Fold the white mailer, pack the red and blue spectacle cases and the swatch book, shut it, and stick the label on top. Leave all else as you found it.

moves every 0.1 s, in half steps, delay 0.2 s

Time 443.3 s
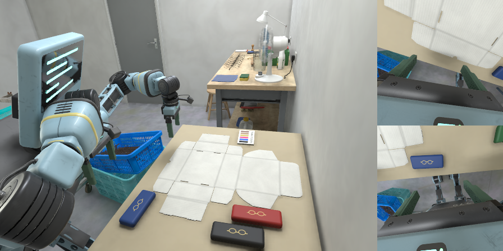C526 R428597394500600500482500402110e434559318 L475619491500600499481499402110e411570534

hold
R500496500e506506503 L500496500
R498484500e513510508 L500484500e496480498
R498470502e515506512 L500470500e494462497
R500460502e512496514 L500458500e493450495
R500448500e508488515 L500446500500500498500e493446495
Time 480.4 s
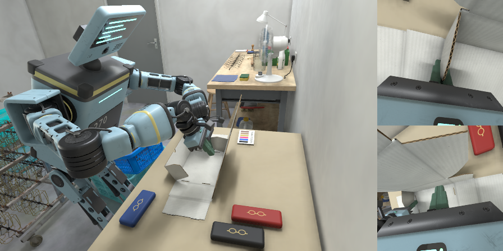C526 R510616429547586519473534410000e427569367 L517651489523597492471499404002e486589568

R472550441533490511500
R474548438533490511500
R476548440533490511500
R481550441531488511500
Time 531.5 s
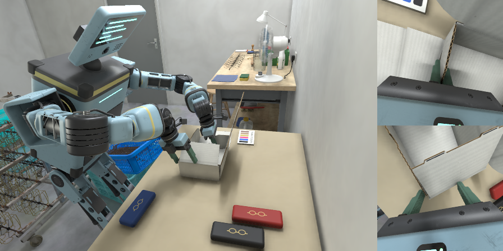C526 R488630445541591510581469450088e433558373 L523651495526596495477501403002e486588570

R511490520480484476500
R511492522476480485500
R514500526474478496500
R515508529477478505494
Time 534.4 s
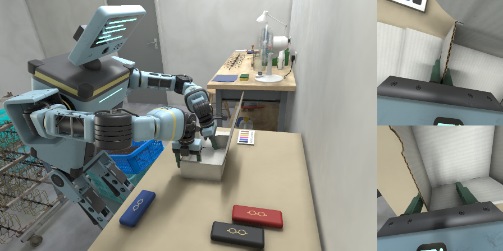C526 R490641449502600503598499480076e445563388 L523651494527596494478500402003e486588570

R494512462489472498500
R494514464489472498500
R494514464489472498494
R498514466489472498500
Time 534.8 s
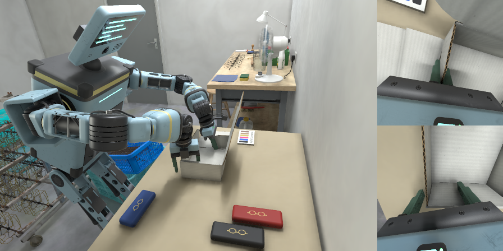C526 R488642446505600501599494508082e443562386 L523651494527596494478500402003e486588570

R501516467487472499489
R503516469487472497500
R503518469487472497492e497494497
R506518470485470497500e497492497
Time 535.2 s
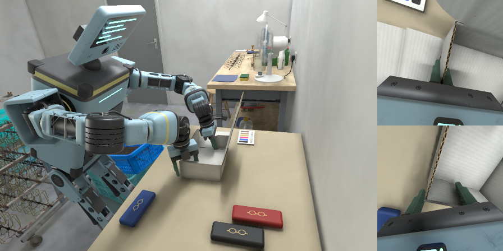C526 R488642443511599500593490535073e441561383 L522651494527596494478500402003e486588570

R503520469485470497491e500496500
R506522472485472497500
R504524472484472500490
R508524474482472500500
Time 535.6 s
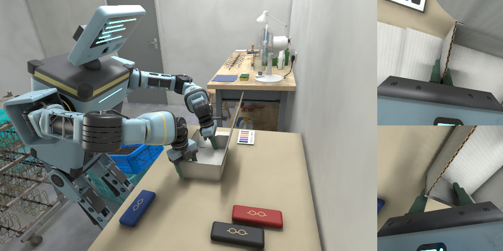C526 R490643442519598498579486559061e441559383 L522651494527596494478500403003e486589570

R506526472482472500489
R507524476482470500500
R504526474480470500488
R505526478480472500500
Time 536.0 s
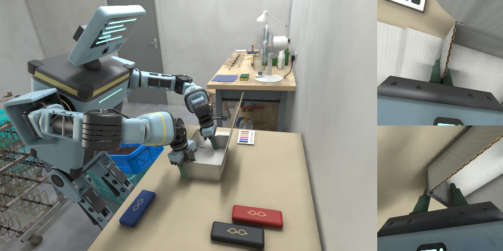C526 R492643441526596496560487579047e441559383 L522651494527596494478500403003e486589570

R503526477480472500487
R503524479480472500500e507492513
R503526477480476502483e507492513
R502524483485486505500e509502514
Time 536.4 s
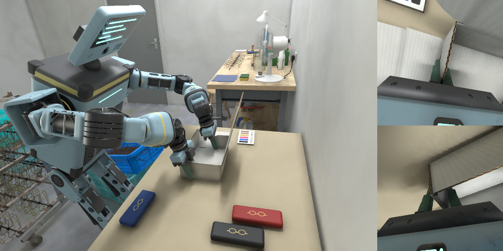C526 R494644442533594495537492593030e442557385 L522651494527596494478500403003e486589570

R500522480487500507483
R501520485491504506500
R501520487
R502518491
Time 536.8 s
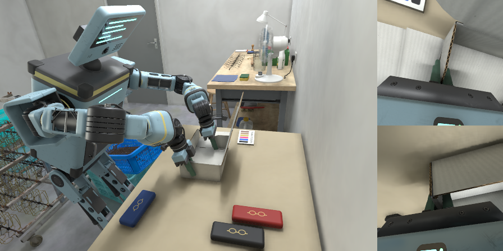C526 R495644443534594492527498596010e444557387 L522651494527596494478500403003e486589570

hold
R503518493
hold
hold
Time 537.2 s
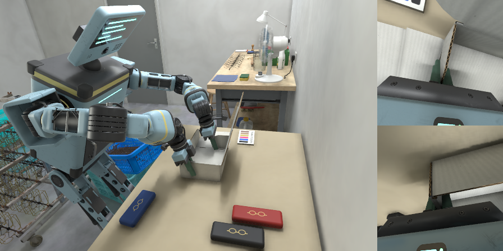C526 R495644443534594491528499596009e444557388 L522651494527596494478500403003e486589570

R502526491499504504509
R500532490
R499534488498502502509
R497532488
R497532488
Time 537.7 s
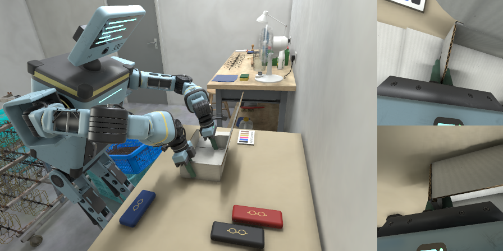C526 R495647443533594491528499596011e444558388 L522651494527596494478500403003e486589570

R497534488
hold
hold
R502520491
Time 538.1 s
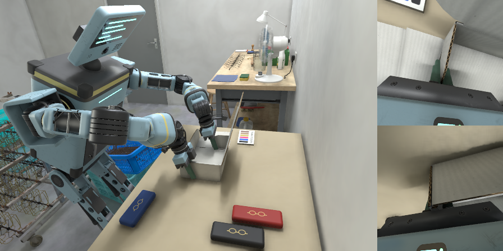C526 R495647443532594492528499596011e444559388 L522651494527596494478500403003e486589570

R503510495
R503508495
hold
hold
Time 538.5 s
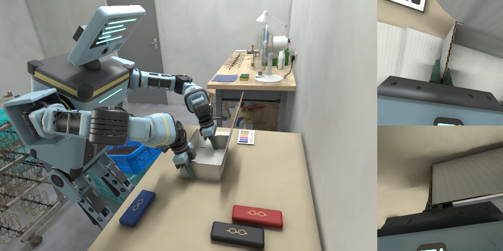C526 R495647443532595492528499596011e444559388 L522651494527596494478500403003e486589570

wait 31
R503518497496502499490 L499524513
R504526501 L495508507505504503511
R504528499 L495504507
L497504505
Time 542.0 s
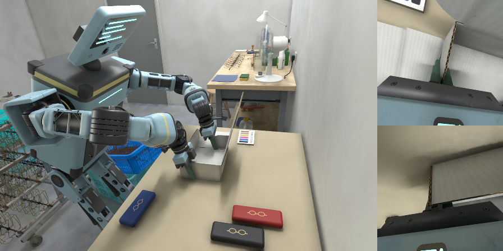C526 R495647443532594491527499596009e444559388 L522651494527596494478500402003e486589570

R504528499498504498500
L502500498502502500516
L498480492498506492500
L495460485493510485519
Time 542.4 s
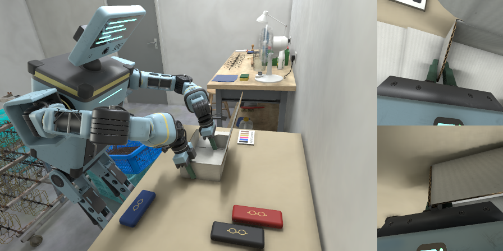C526 R495647443532594491527500596009e445559389 L521650495526596495476502403028e486588571

L494462473489508486500e501484506
L495476458488502490506e504492491
L499490449487500495500e504502481
L504496446483500496500
